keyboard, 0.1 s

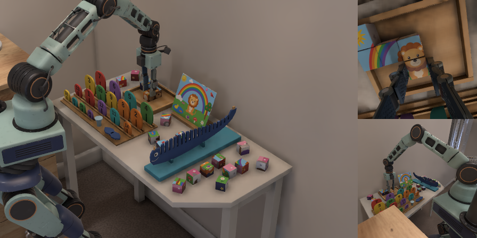R -108 1257 2116, -1 100 0, 64 0 -77, 35. Base. Camera 1312, 1 55 83, 100 -1 0

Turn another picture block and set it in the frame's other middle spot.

> z15
